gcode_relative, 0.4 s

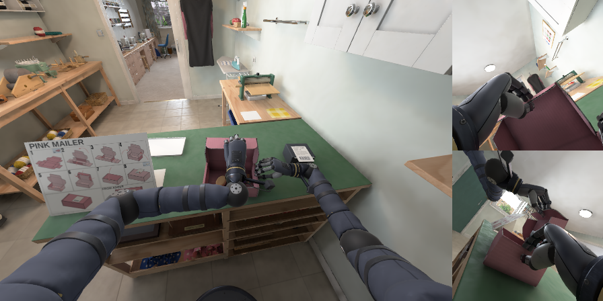R 553 -174 71, 9 81 -58, 8 57 82, 12, tips 15 34 124, 21 60 126, 4 61 125, -13 61 122, -28 63 109. L 588 -80 220, 87 -8 -48, -48 4 -88, 7, tips 15 -36 124, 20 -58 126, 3 -59 127, -12 -56 123, -28 -55 109. Base. Head -3 42. Camera 130 -4 605, 75 -4 -67, -5 -100 0

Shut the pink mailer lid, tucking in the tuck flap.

T1 G91 G1 X0.0 Y0.0 Z0.0 A0.0 B0.0 C0.0 S0.0
T2 G91 G1 X-9.3 Y0.5 Z-8.0 A0.0 B2.9 C-0.2 S24.4
T2 M100 (thumb) 0.1 12.7 0.7
T2 M100 (index) 0.9 -15.0 -0.2
T2 M100 (middle) 0.6 -14.4 -0.6
T2 M100 (ring) 0.2 -17.0 -0.2
T2 M100 (little) 1.3 -12.2 -0.3
